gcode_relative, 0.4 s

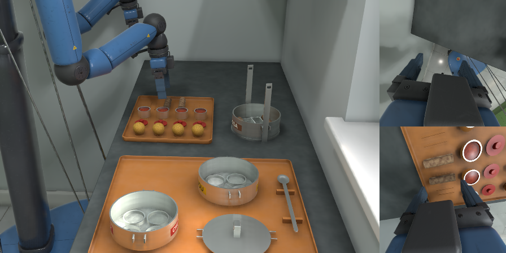R 385 -7 887, 11 -2 -99, -21 -98 0, 85. L 303 356 967, 15 9 -99, 1 -100 -9, 94. Base. Camera 275 -1475 1494, 12 88 -45, 99 -13 0

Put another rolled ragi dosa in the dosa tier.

T1 G91 G1 X0.3 Y0.3 Z-5.8
